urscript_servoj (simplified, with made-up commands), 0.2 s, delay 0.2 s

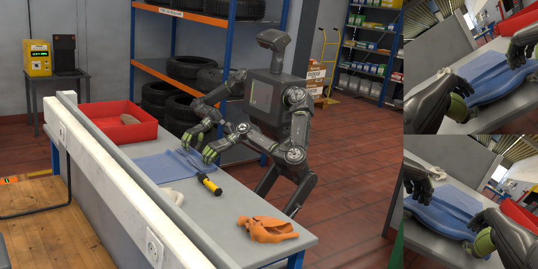R joints 37 40 -68 128 -2 -77 79, 443 -80 882, 31 18 -93, 95 0 31, 30, tips 15 24 124, 21 70 125, 4 70 125, -13 70 122, -28 72 109. L joints 41 39 -72 128 -2 -79 82, 439 68 882, 30 -18 -94, -95 1 -31, 31, tips 15 -24 124, 21 -70 125, 4 -70 125, -12 -70 121, -27 -72 109. Torso joints 431. Base. Camera 1439 1481 1670, -52 -78 -36, -84 53 8
right: servoj([0.6386, 0.6895, -1.1818, 2.2328, -0.0375, -1.3467, 1.3817])
right: rq_move(174)
right: set_thumb([0.015, 0.024, 0.124])
right: set_index([0.021, 0.070, 0.125])
right: set_middle([0.004, 0.070, 0.125])
right: set_ring([-0.013, 0.070, 0.122])
right: set_little([-0.028, 0.072, 0.109])
left: servoj([0.7075, 0.6733, -1.2628, 2.2306, -0.0268, -1.3737, 1.4330])
left: rq_move(172)
left: set_thumb([0.015, -0.024, 0.124])
left: set_index([0.021, -0.070, 0.125])
left: set_middle([0.004, -0.070, 0.125])
left: set_ring([-0.012, -0.070, 0.121])
left: set_little([-0.027, -0.072, 0.109])
set_torso([0.431])
set_base([0.000, 0.000, 0.0000])

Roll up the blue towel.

right: servoj([0.7312, 0.6767, -1.1440, 2.2369, 0.1430, -1.4186, 1.3445])
right: rq_move(168)
right: set_thumb([0.015, 0.026, 0.124])
right: set_middle([0.004, 0.071, 0.125])
right: set_ring([-0.013, 0.067, 0.122])
right: set_little([-0.028, 0.069, 0.109])
left: servoj([0.7962, 0.6630, -1.2173, 2.2340, 0.1606, -1.4314, 1.3924])
left: rq_move(171)
left: set_thumb([0.015, -0.026, 0.124])
left: set_middle([0.004, -0.071, 0.125])
left: set_ring([-0.012, -0.067, 0.121])
left: set_little([-0.027, -0.069, 0.109])
